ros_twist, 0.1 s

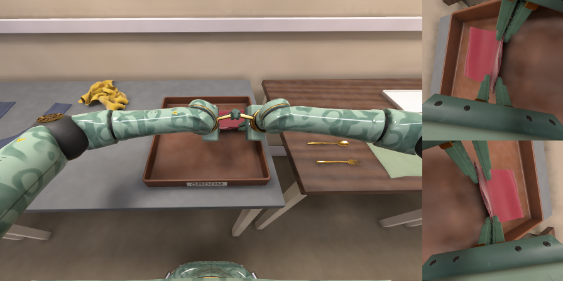R 595 -118 32, 56 25 -79, 81 1 58, 3. L 593 -22 32, 57 -24 -79, -81 -1 -58, 13. Base. Head 0 52. Camera 175 0 486, 62 0 -79, 0 -100 0

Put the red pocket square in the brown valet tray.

right_twist: {linear: {x: -0.018, y: 0.001, z: 0.006}, angular: {x: 0.00, y: 0.00, z: 0.00}}
right_gripper: {position: 0.022}
left_twist: {linear: {x: -0.019, y: 0.003, z: 0.004}, angular: {x: -0.01, y: -0.02, z: 0.01}}
left_gripper: {position: 0.027}
cmd_vel: {linear: {x: 0.000, y: 0.000}, angular: {z: 0.00}}
head: {pan: 0.00, tilt: 0.00}
